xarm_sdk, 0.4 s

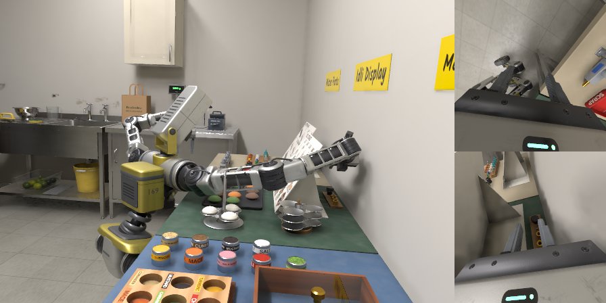R 511 -509 162, 66 57 -48, 65 -76 0, 32. L 351 297 110, 0 0 -100, 83 -56 0, 66. Base. Camera -730 -1200 441, 67 72 -17, 74 -68 4
right.set_servo_cartesian([511.2, -509.3, 162.0, -179.9, -61.0, 40.7])
right.set_gripper_position(248)
left.set_servo_cartesian([351.4, 297.4, 110.0, 180.0, 0.1, 56.2])
left.set_gripper_position(510)
base.move(0.0, 0.0, 0.0)

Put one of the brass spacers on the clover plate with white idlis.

right.set_servo_cartesian([533.1, -500.6, 105.9, -180.0, -60.7, 36.6])
left.set_servo_cartesian([351.4, 297.4, 109.8, 180.0, 0.1, 56.2])
base.move(-0.1, 0.0, 0.0)
